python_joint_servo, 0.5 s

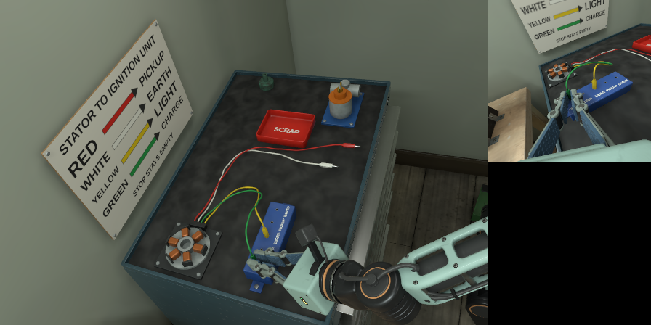R joints -91 66 -48 79 -28 36 102, 539 483 1026, 85 -15 -50, -18 -98 0, 9. Torso joints 424. Camera 264 782 1742, 43 -53 -74, -88 -43 -20
arm.servo_j([-1.584, 1.145, -0.845, 1.372, -0.480, 0.634, 1.783])
arm.gripper.move(0.009)
torso.move(0.424)

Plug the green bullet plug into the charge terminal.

arm.servo_j([-1.574, 1.164, -0.835, 1.362, -0.473, 0.628, 1.788])
arm.gripper.move(0.000)
